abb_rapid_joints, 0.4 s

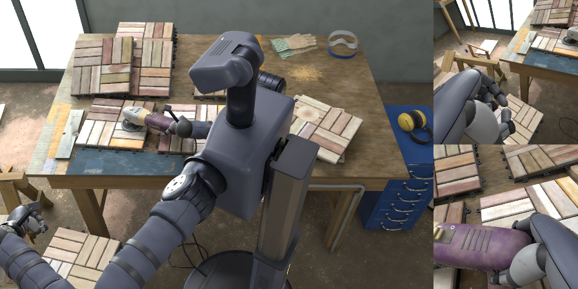R joints 0 23 -24 103 -24 -79 138, 508 -298 70, 66 10 -74, -2 -99 -15, 38, tips 14 12 127, 20 72 125, 3 58 126, -12 58 122, -28 60 109. L joints 50 87 -55 99 123 -53 -13, 472 380 322, -16 -44 -88, -94 34 0, 0, tips 18 -37 106, 19 -56 108, 6 -44 74, -10 -40 66, -21 -39 60. Torso joints 829. Base. Camera -261 698 1380, 32 -58 -75, -88 -48 1
T_ROB_R: MoveAbsJ [0.0,22.9,-23.9,103.2,-24.3,-79.1,138.4], vmax, fine, tool0;
T_ROB_R: g_MoveTo 38.0;
T_ROB_R: Set_thumb [13.5,12.0,126.8];
T_ROB_R: Set_index [20.3,72.1,125.3];
T_ROB_R: Set_middle [3.5,57.9,126.0];
T_ROB_R: Set_ring [-12.2,58.2,122.0];
T_ROB_R: Set_little [-28.0,60.3,109.4];
T_ROB_L: MoveAbsJ [49.7,87.4,-55.4,98.9,123.1,-53.0,-13.1], vmax, fine, tool0;
T_ROB_L: g_MoveTo 0.0;
T_ROB_L: Set_thumb [17.9,-37.4,106.2];
T_ROB_L: Set_index [18.6,-56.2,107.7];
T_ROB_L: Set_middle [6.3,-43.9,74.4];
T_ROB_L: Set_ring [-9.6,-40.1,65.9];
T_ROB_L: Set_little [-20.9,-38.9,59.5];
Set_torso [828.6];
Set_base [0.0,0.0,0.0];

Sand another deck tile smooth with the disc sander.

T_ROB_R: MoveAbsJ [-9.5,26.5,-21.3,111.2,-26.4,-79.6,142.9], vmax, fine, tool0;
T_ROB_R: g_MoveTo 23.3;
T_ROB_R: Set_thumb [16.5,34.6,125.1];
T_ROB_R: Set_index [20.1,52.6,119.4];
T_ROB_R: Set_middle [4.7,45.8,120.2];
T_ROB_R: Set_little [-28.0,60.6,109.4];
T_ROB_L: MoveAbsJ [49.6,87.5,-55.4,98.7,123.3,-53.0,-13.4], vmax, fine, tool0;
T_ROB_L: Set_thumb [17.7,-37.5,106.6];
T_ROB_L: Set_index [18.7,-56.2,107.4];
T_ROB_L: Set_middle [6.2,-43.8,74.7];
T_ROB_L: Set_ring [-9.7,-39.6,66.0];
T_ROB_L: Set_little [-20.7,-38.8,59.6];
